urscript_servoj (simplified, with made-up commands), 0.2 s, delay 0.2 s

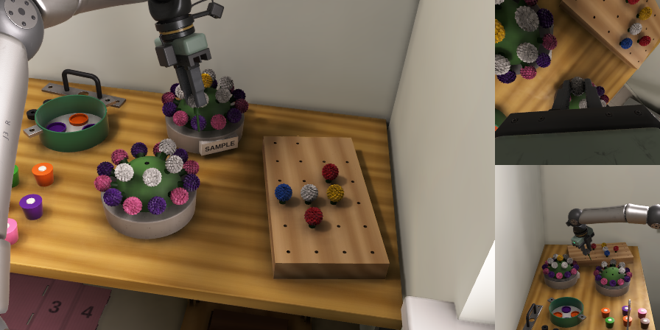R joints -16 56 -44 59 16 83 25, 661 -103 176, -20 -29 -93, -63 -69 35, 24. Torso joints 535. Camera -218 -307 736, 78 9 -62, 14 -99 4
servoj([-0.2879, 0.9794, -0.7660, 1.0243, 0.2751, 1.4485, 0.4292])
rq_move(200)
set_torso([0.535])

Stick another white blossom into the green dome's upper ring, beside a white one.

servoj([-0.4498, 0.9907, -0.7595, 1.0781, 0.1946, 1.5757, 0.4992])
rq_move(208)
